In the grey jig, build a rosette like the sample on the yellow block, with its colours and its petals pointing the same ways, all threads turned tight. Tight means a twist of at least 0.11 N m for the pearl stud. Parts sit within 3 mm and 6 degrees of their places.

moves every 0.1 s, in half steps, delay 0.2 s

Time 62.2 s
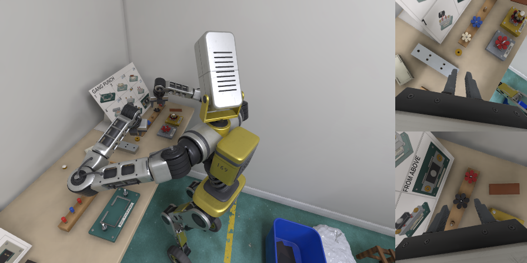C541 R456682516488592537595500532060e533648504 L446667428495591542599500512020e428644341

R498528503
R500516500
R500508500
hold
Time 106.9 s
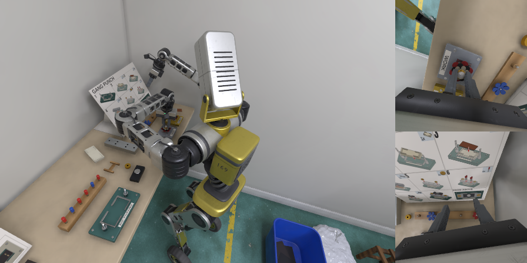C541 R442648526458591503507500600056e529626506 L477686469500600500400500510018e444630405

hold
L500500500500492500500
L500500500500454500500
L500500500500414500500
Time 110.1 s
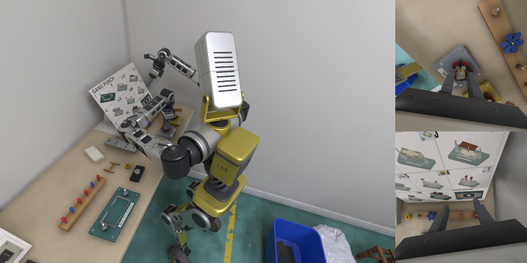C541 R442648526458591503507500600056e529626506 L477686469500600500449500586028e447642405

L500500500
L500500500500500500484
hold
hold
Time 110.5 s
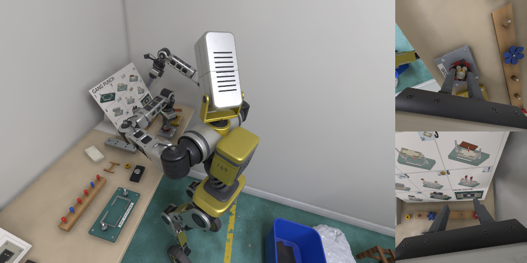C541 R442648526458591503507500600056e529626506 L477686469500600500436500577027e447643405

hold
L500502500500500500492
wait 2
L500502500500546500500
L500502500500592500500
L500502500498608499500
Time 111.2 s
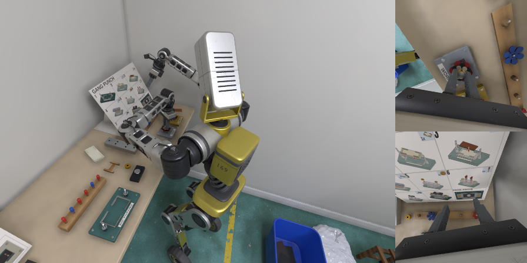C541 R442648526458591503507500600056e529626506 L477686469500600500436500577018e447643405

L500502500497610501500
L500502500499610502500
L500502500500610500500e498494499
L498502499500610500500
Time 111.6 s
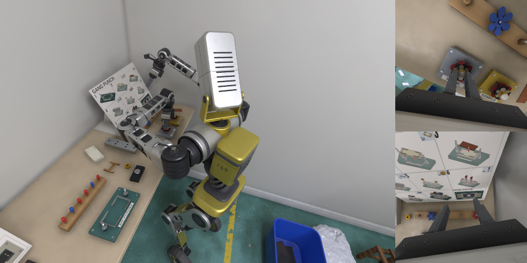C541 R442648526458591503507500600056e529626506 L477686469500600500506500600018e446639405

L500502500500610500500
L500502500499610502500
L500502500499608502500
L498502499500608500500
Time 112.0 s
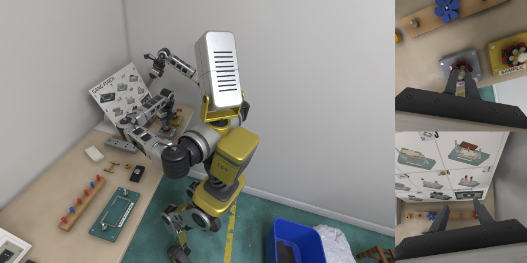C541 R442648526458591503507500600056e529626506 L477686469501600500578500563018e445637404

L498502499500610500500
L500502500499610502500
L500502500499610502500
L500502500500610500500
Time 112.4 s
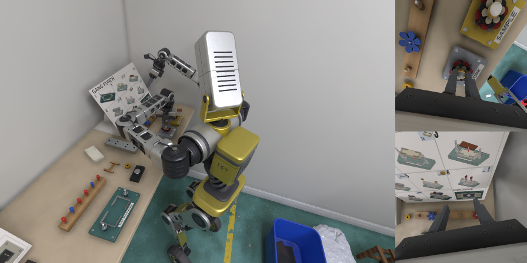C541 R442648526458591503507500600056e529626506 L477686469500600500599500486018e445635405

L498502499500610500500
L498502499500610500500e498500499
L500502500500608500500
L499502502499608502500
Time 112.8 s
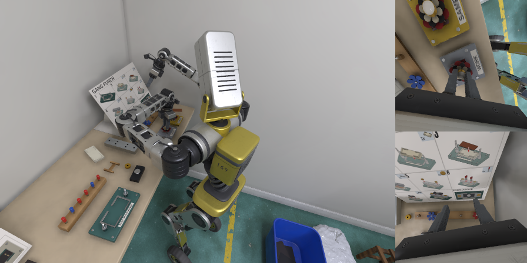C541 R442648526458591503507500600056e529626506 L477686469500600500556500417018e445633405

L499502502499610502500
L500502500500610500500
L500502500500610500500
L500502500500610500500
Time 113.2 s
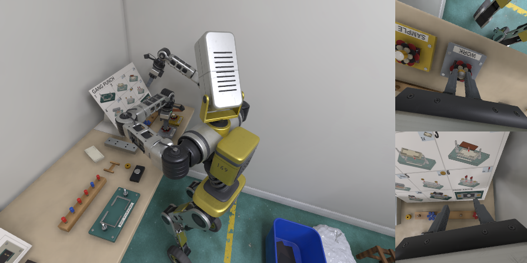C541 R442648526458591503507500600056e529626506 L477686469500600500478500402018e445632405

L500502500500606500500
L500502500500590500500
L500502500499568502500
L500502500499540502500
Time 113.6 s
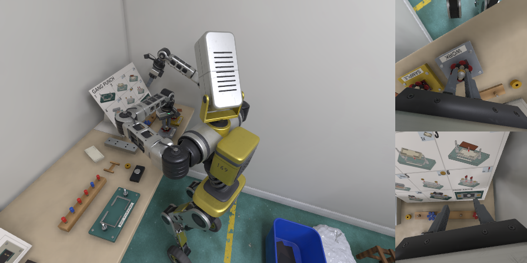C541 R442648526458591503507500600056e529626506 L477686469500600500414500449018e444630405

hold
hold
hold
L499500502500500500521
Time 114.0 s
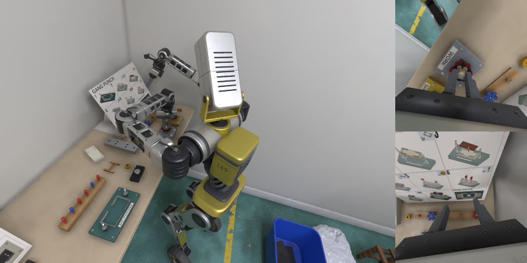C541 R442648526458591503507500600056e529626506 L477686469500600500402500478019e444630405

hold
L500500500
hold
hold
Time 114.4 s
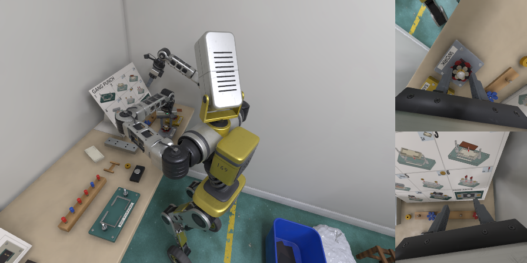C541 R442648526458591503507500600056e529626506 L477686469500600500402500478040e445630405

hold
L500482500
L501464498501498498500
L502452494508490498500
L502448489513480499500
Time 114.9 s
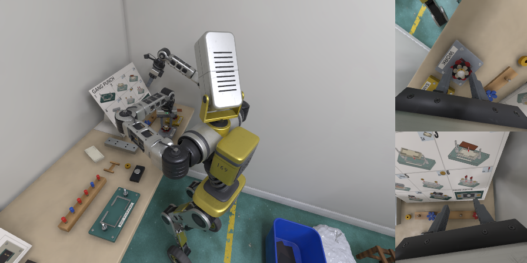C541 R442648526458591503507500600056e529626506 L477684469500600500402500478040e444629405

L503452485516476498500
L504462483517474497500
L503472488514478497500
L502478489511482498500
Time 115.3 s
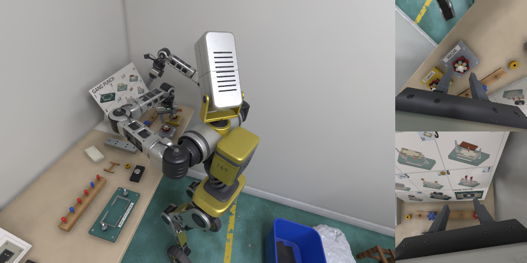C541 R442648526458591503507500600056e529626506 L477673466500599510407504464040e440624401

L503476488514478497500
L504470483518472498500
L504460479522466495500e480498468
L503456478525462495500e481492466
